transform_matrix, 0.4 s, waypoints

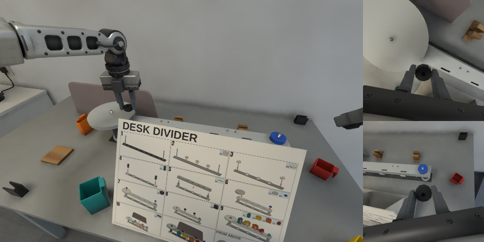R 441 -246 1064, 54 19 -82, 34 -94 0, 33. L 534 324 950, 0 0 -100, 25 -97 0, 33. Base. Head 14 38. Camera 124 21 1250, 76 19 -62, 25 -97 0
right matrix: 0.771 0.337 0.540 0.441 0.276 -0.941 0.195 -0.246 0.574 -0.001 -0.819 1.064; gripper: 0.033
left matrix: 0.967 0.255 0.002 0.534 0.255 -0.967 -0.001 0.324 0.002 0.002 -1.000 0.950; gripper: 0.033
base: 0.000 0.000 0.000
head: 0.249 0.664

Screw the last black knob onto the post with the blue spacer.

right matrix: 0.771 0.337 0.540 0.441 0.276 -0.941 0.194 -0.246 0.574 -0.001 -0.819 1.064; gripper: 0.026
left matrix: 0.949 0.314 0.000 0.542 0.314 -0.949 0.000 0.407 0.000 0.000 -1.000 0.943; gripper: 0.025
